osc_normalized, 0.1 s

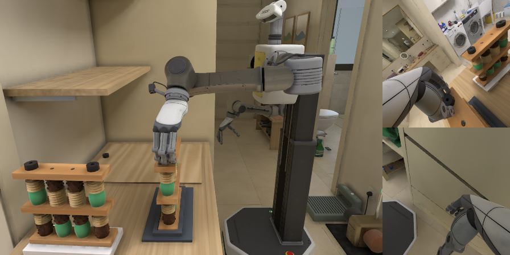R 223 -246 792, -38 0 -93, 93 2 -38, 104, tips 9 -10 133, 25 112 135, 7 113 135, -11 113 131. L 526 733 1115, 0 0 -100, -20 -98 0, 30, tips 15 -28 134, 25 -75 135, 7 -75 135, -12 -74 131. Base. Camera 446 1361 1400, 2 -95 -31, -100 -2 -1

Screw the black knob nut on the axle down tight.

[0.000, 0.000, 0.000, 0.000, 0.000, 0.000, -1.00, 0.000, 0.000, 0.000, 0.000, 0.000, 0.000, 0.000, 0.000, 0.000, 0.000, 0.000, 0.000, 0.000, 0.000, 0.000, 0.000, 0.001, -0.233, 0.83, 0.001, -0.013, 0.000, 0.000, 0.021, 0.000, 0.000, 0.021, 0.000, 0.000, 0.023, 0.000, 0.000, 0.000, 0.000]
